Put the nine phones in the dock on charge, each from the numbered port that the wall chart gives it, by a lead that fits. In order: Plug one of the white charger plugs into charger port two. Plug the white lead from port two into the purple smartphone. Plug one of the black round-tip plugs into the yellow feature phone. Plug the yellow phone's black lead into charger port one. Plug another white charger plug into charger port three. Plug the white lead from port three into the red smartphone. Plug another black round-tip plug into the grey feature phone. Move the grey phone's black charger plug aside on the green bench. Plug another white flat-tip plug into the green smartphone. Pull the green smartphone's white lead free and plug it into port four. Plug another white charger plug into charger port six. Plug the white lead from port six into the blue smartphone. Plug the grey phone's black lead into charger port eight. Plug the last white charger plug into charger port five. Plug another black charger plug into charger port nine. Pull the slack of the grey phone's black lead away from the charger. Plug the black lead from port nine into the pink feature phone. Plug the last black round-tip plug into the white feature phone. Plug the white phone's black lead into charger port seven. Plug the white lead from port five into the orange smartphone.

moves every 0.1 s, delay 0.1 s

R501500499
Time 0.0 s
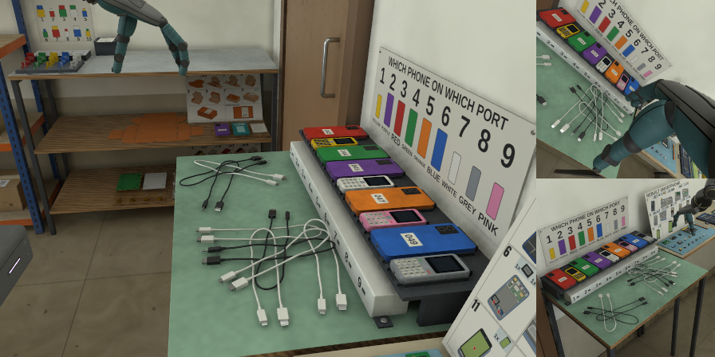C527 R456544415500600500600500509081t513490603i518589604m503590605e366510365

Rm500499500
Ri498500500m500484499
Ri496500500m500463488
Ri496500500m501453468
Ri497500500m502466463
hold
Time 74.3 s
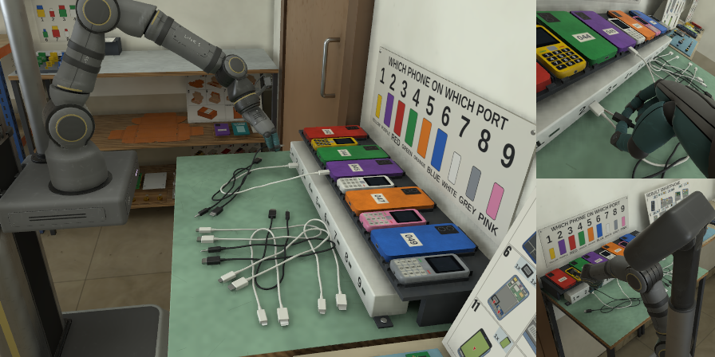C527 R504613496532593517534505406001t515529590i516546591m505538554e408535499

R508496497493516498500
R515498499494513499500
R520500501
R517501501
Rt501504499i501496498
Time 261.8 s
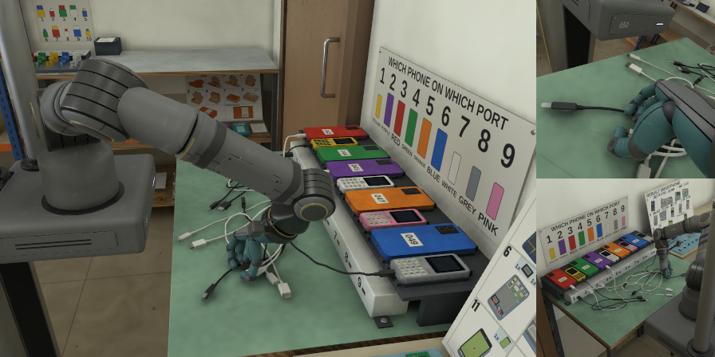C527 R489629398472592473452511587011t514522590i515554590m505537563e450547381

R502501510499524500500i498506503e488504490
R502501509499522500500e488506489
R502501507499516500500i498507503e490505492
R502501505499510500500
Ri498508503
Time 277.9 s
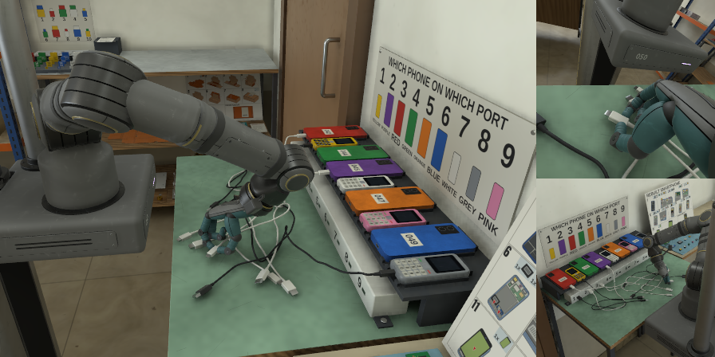C527 R478624410481593468415500553002t515527590i515548592m506536556e450543383

R502476518500485500500t500506498m500501498
R501478523500481500500
R501481526500478500500
R500482528500476500500
R500483529500475500500
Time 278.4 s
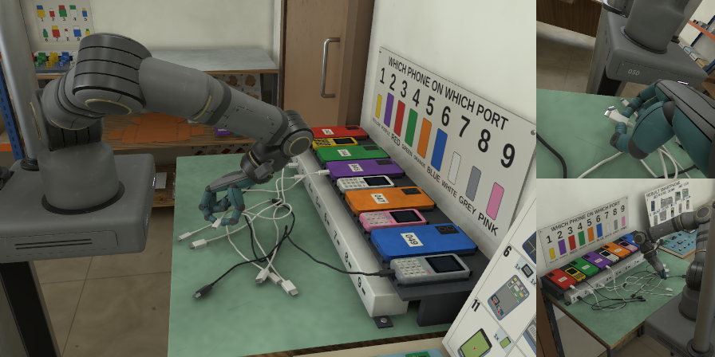C527 R479615418489593465405500531003t514528590i515548592m506537553e453539389

R500483529500474500500e513495519
R500483529500474501500
R500483529500474501500
R500483528500475500500
R500484528500475500500e508486526
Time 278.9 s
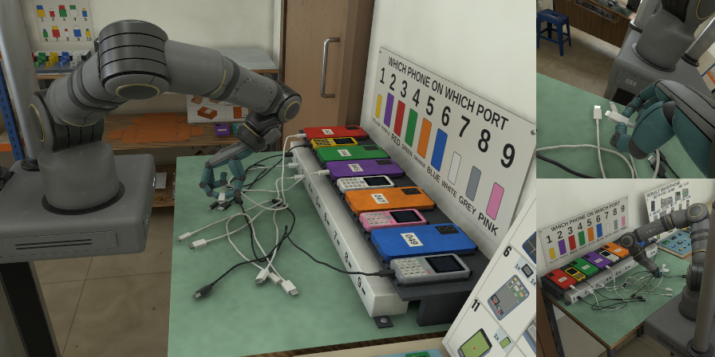C527 R479608430502593463400500495003t514528590i515548592m506537553e458536397

R500486527500475500500e507485528
R501488526500475500500e505485529
R502491525500474500500e503484530
R503493524500474500500t501506498e501484530
R503494524500474500500e498483531
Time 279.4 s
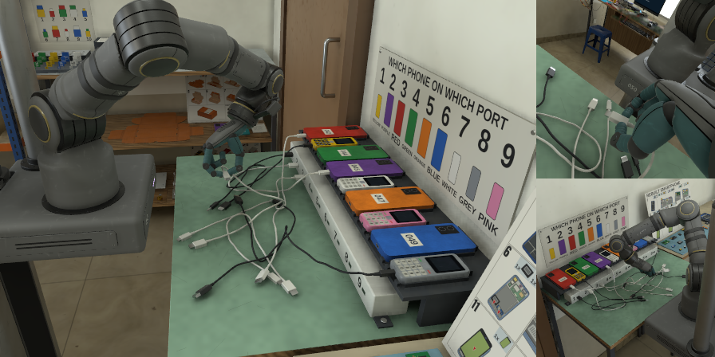C527 R480603441515593465408500460003t514528590i515548592m506537553e460530409

R503494524500475500500e499487527
R503494523500475500500t501506497e497487526
R503494523500475500500e495487524
R503494523501474500500
R503495523501474500500
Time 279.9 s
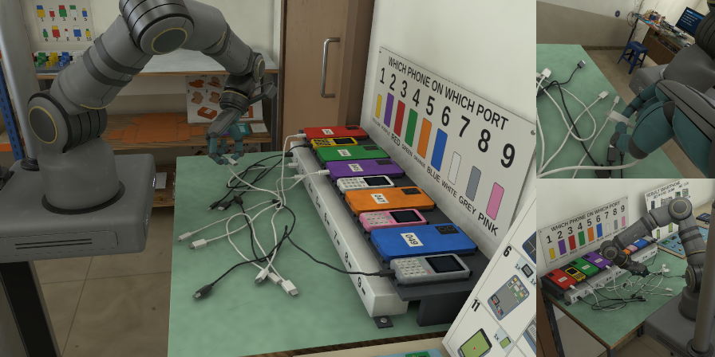C527 R481601450525593472426500433002t515528590i515548592m506537553e459525418

R503495523501474500500e492489519
R503495521500476500500e492490518
R502495518500480500500
R502497512500486500500
R501498506
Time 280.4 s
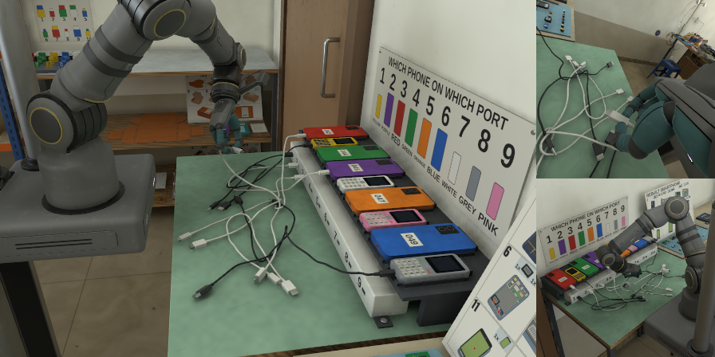C527 R482599460533593483455500411002t515528590i515548592m506537553e457522425

hold
hold
hold
R507502504500495500500
R515505509500490500500
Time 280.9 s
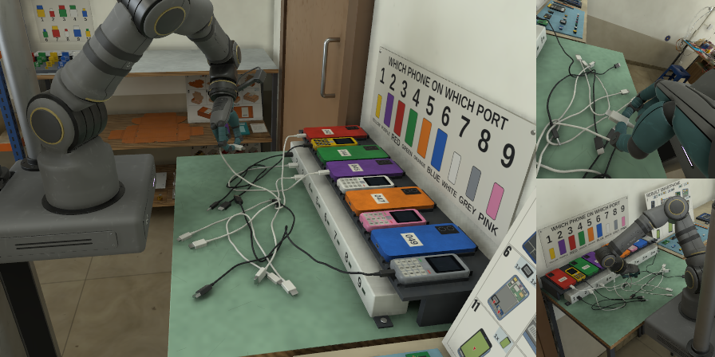C527 R483599461534593485459500409002t515528590i515548592m506537553e457522426

R522508515500484500500
R525509517500481500500
R527509519500480499500t501507497i501492496
R527509519500479499500t501509496i502491495
R528510518500480500500t501510496i502490494
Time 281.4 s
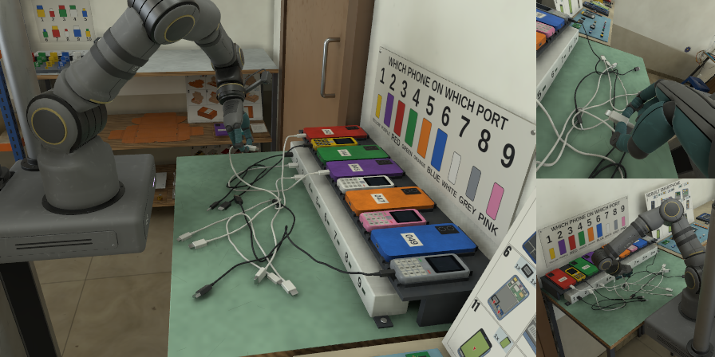C527 R492602468537593492481500402002t515528590i515548592m506537553e461525430

R528510517500481500500t501511495i502489493
R529511515500483500500t502513494i503488492
R530513513500486500500i502487492
R530514511500488500500
R530515509500490501500e512517505
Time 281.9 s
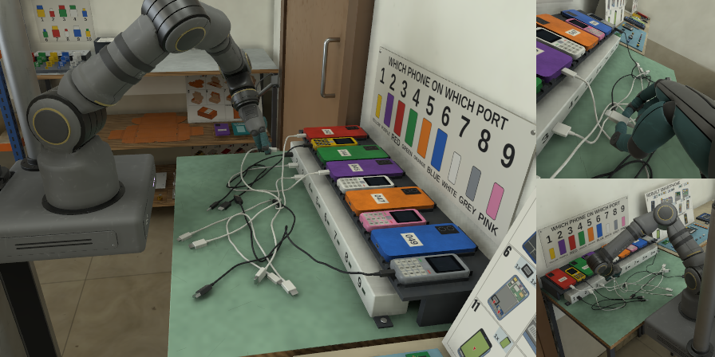C527 R503607475537593501505499400002t515528590i515547592m506537553e465530433

R530514508499491501500e512517504
R528514506499492501500
R520510504
hold
Rt502511495i503489493
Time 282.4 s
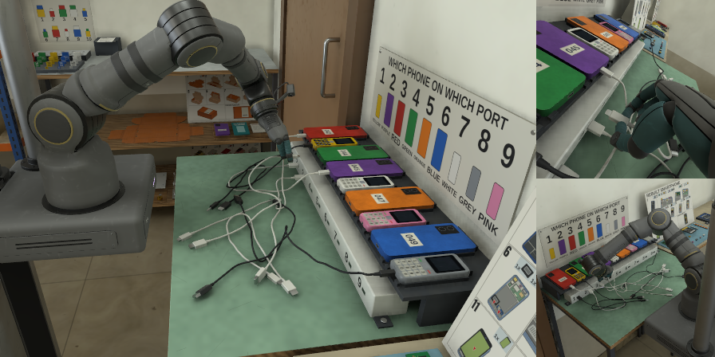C527 R514612478535594504516498401002t515528590i515547592m506537553e468536435

Rt501507497i501492496m500501499
Rt501506498i501494497
Ri501494496
R503499500
R509500502
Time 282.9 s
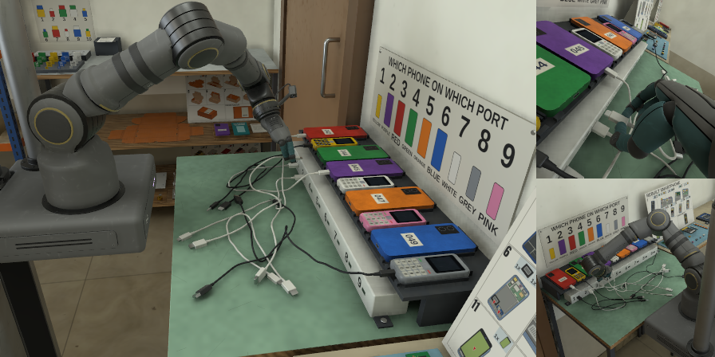C527 R514612478535593504516498401003t515528591i515547592m506538552e468536435

R514500503500501501500
R517500503500502502500
R518499503
R519500503500502502500
R517500503
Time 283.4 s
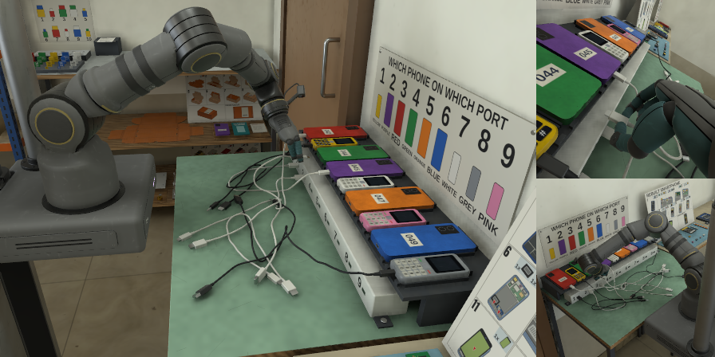C527 R520612479534594503515498401003t515528591i515548592m506538552e470539438

R514500502
R510500501t501507497i502492496
R508499501t501506497i501494496
R506499501
hold
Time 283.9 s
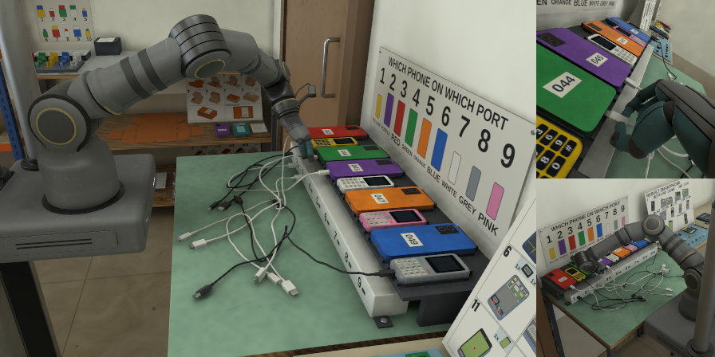C527 R525612481533594503514498401003t515528590i515547592m506538552e471541440

Ri501493496
R502500499t502508497i502492496
Rt502509496i502490495
Rt502510495i502489494
Rt502512495i502488493
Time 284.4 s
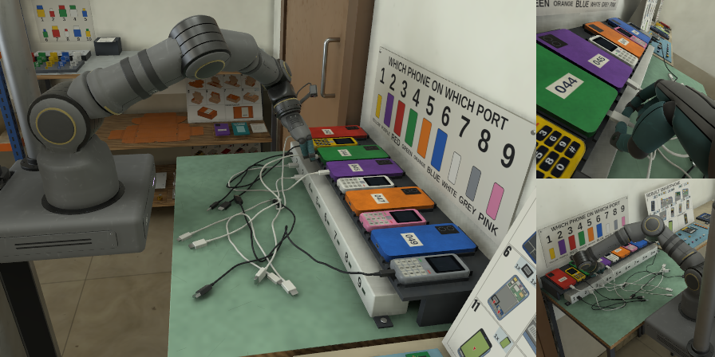C527 R525612481533594503514498401003t515528590i516548592m506538552e471541440

Rt502513494i502487492
hold
hold
R502500499
hold
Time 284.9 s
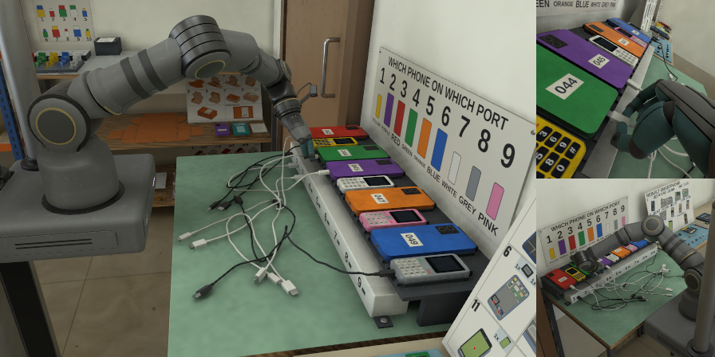C527 R526612481533594503514498401002t514528590i515548592m506538552e471542440

hold
R502501499
hold
R502501499
hold
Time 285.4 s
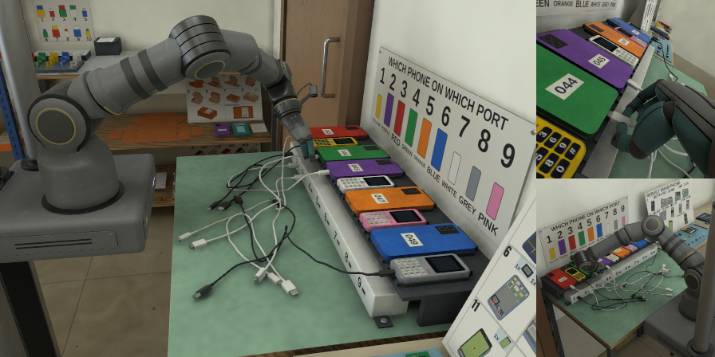C527 R526612480533594503514498401002t514528590i515547592m506538552e471542440

hold
Rt504518490i504482487m500499501
R503500499t505522486i505479483
Rt505523486
R504500500
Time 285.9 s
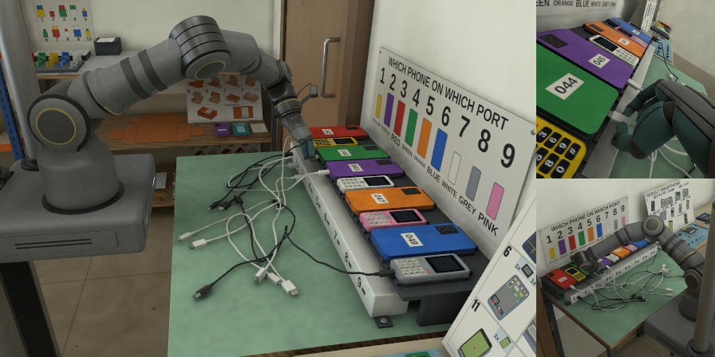C527 R526613480533594503514498401001t513528590i516546591m506537553e471542440

hold
R505500501
hold
R506499501
hold
hold
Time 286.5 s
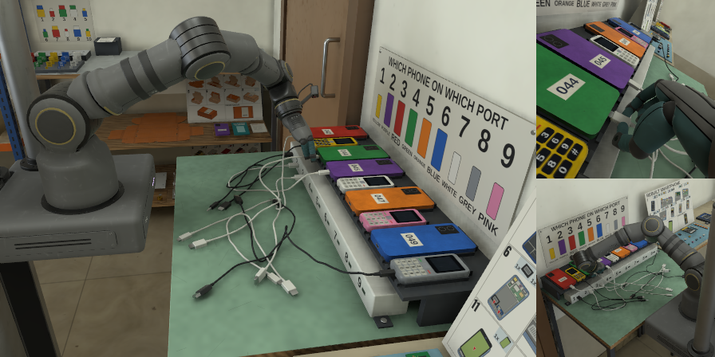C527 R526613481533594503514498401000t513529590i516547591m506537553e471542440

R505500500
hold
hold
Rt507523485m500500499
hold
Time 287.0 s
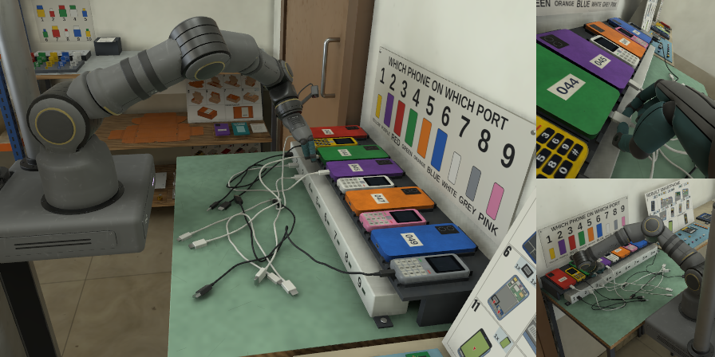C527 R526613481533594503514498401000t512529590i516547591m506537553e471542440

hold
hold
R506499500
R507499500
R508500501
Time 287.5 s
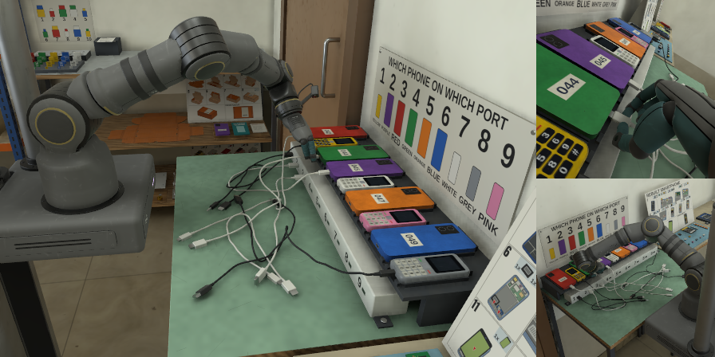C527 R526613481533594503514498401000t512529590i516547591m506537552e471542440

R508500501
R508500502
R508500501
R508500501
hold
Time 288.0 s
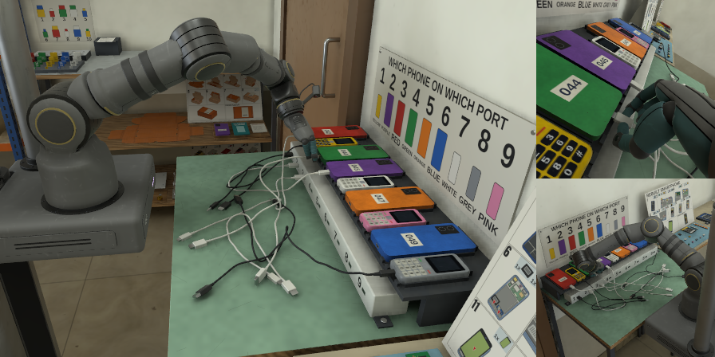C527 R527613481533594503514498401000t512530590i516547591m506537552e471543441

hold
hold
hold
hold
hold
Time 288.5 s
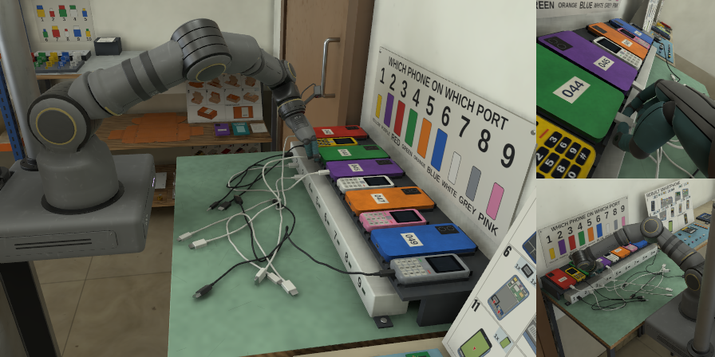C527 R528613481533594503514498401000t513530590i516547591m506537552e471543441

hold
R504499501t508521486i505481486
Rt508518489i504483489
Rt507516491i503485491
R504499501t507515492i503487492
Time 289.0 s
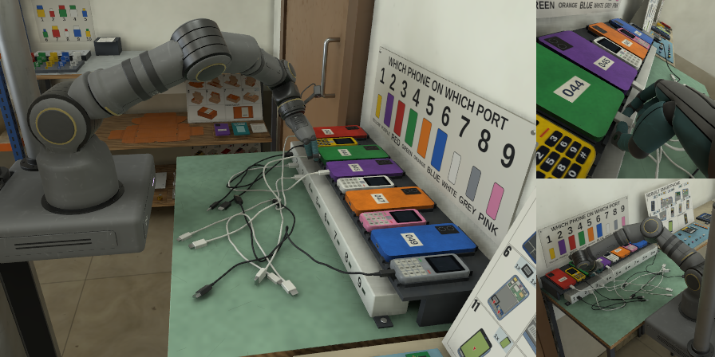C527 R528613481533594503514498401000t514529590i516547591m506537552e471543441

R503499500t506514493i503487493
R501499500t506513493i503488493
R499499499t505512494
R498500499i503489494
Rt504512494i502489494
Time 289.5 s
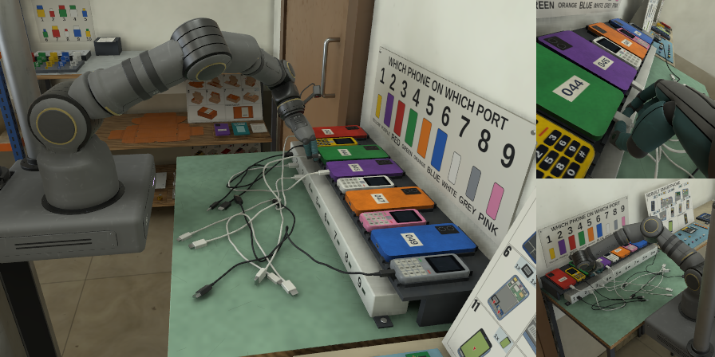C527 R527613481533594503514498401001t516528591i515547592m506537552e471543441

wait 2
Rt502511494
Ri500488493
hold
Rt501506498i499494497
Rt501500500i500499500
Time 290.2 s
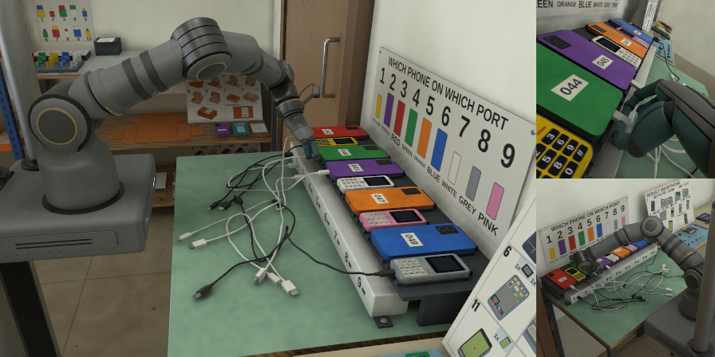C527 R527613481533594503514498401001t517528591i518547592m506537552e471542440

Rt500499500i500501500
Rt500498500i501501500
Ri500502499
Rt500497499i500502499
Rt499493500i499510499m500499504
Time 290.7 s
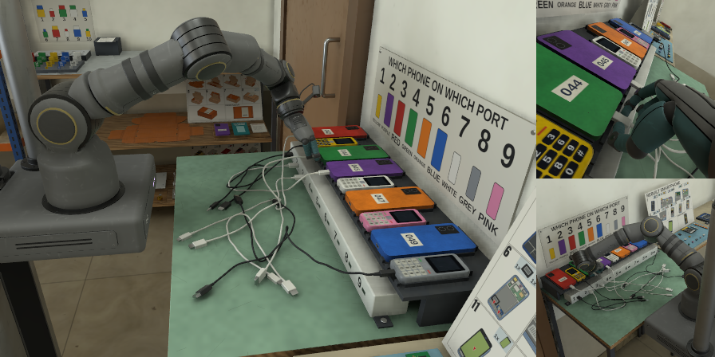C527 R527613481533594503514498401005t517526591i517550592m506537552e471542440

Rt498494500i498508500m500499505
Rt498498500m500500506
Ri498501500m500500505
Rm500500505
hold
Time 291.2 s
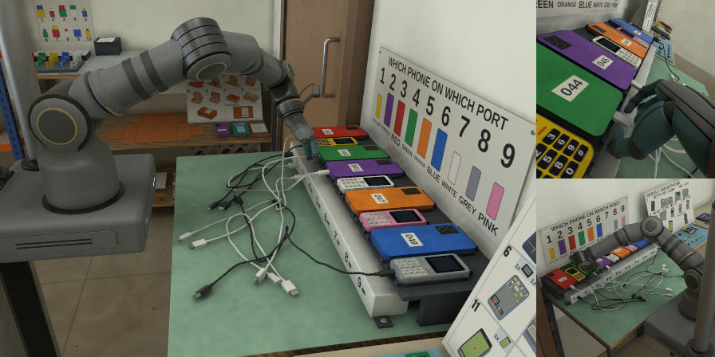C527 R527613481533594503514498401014t515521591i515558592m506536560e471542440

R496493498
R489481497501501499500
R480473492501504498500
R471471484502510496500
R470477479502516496500
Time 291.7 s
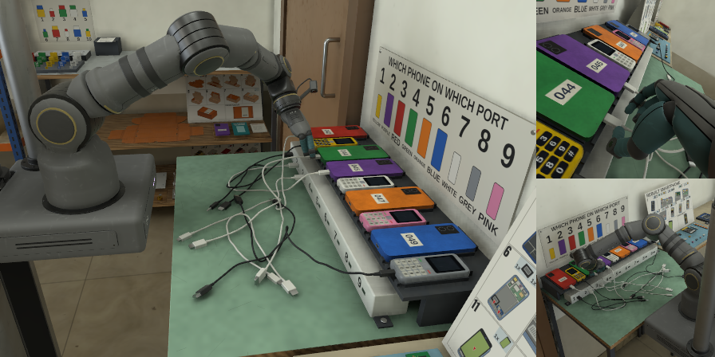C527 R523607480534594503512499401014t515521591i514558592m506536562e469536437

R477486476501521497500e494489488
R485494477500523499500e500499493
R490499477500525500500e502503497
R492501477500525500500e499499501
R492501477500525500500e499498502
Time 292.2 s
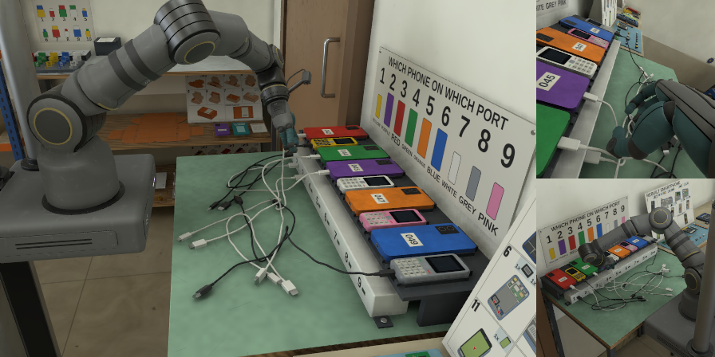C527 R515603470537593494482501402014t515521591i514558592m506536562e467534434

R493500477500525500500e500499500
R493501477500526501500e499498501
R493501477500526501500e498498501
R493500477500525501500
R493500477500525500500
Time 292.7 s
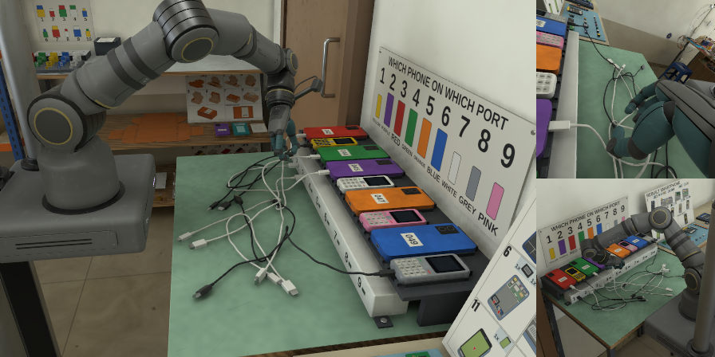C527 R512603461532593481449500414014t515521591i514558592m506536562e466532434

R493500477500525500500
R493501477500525500500
R494501477500525501500
R494503477500525501500
R496506477500525500500
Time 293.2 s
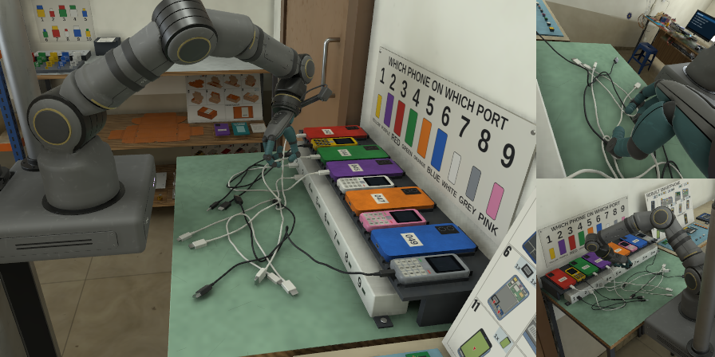C527 R509604451524593471422501437014t515521591i514558592m506536562e467533430

R497509476500525500500
R499513476500525500500
R500516476500525500500
R501517476500525500500
R501518476500525500500
